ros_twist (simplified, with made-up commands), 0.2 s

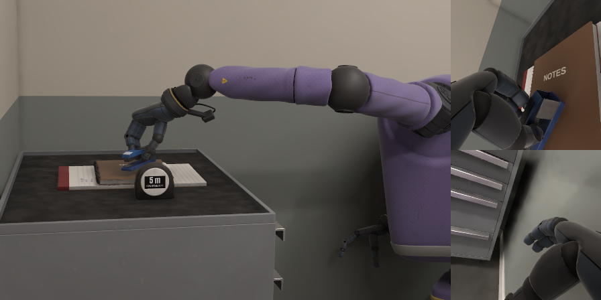R 320 9 643, 7 41 -91, 93 31 21, 83, tips 17 -11 104, 26 92 107, 7 92 107. L 568 709 1022, 15 41 -90, -99 3 -14, 9, tips 17 -21 106, 26 -46 107, 7 -46 107. Camera -303 1782 1259, 51 -84 -16, -85 -52 2

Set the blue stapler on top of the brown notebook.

right_twist: {linear: {x: 0.000, y: 0.000, z: 0.000}, angular: {x: 0.00, y: 0.00, z: 0.00}}
right_gripper: {position: 0.083}
right_thumb: {thumb_x: 0.000, thumb_y: 0.000, thumb_z: 0.000}
right_index: {index_x: 0.000, index_y: 0.000, index_z: 0.000}
right_middle: {middle_x: 0.000, middle_y: 0.000, middle_z: 0.000}
left_twist: {linear: {x: 0.007, y: -0.007, z: -0.038}, angular: {x: 0.15, y: -0.12, z: 0.00}}
left_gripper: {position: 0.000}
left_thumb: {thumb_x: 0.000, thumb_y: 0.000, thumb_z: 0.000}
left_index: {index_x: 0.000, index_y: 0.000, index_z: 0.000}
left_middle: {middle_x: 0.000, middle_y: 0.000, middle_z: 0.000}
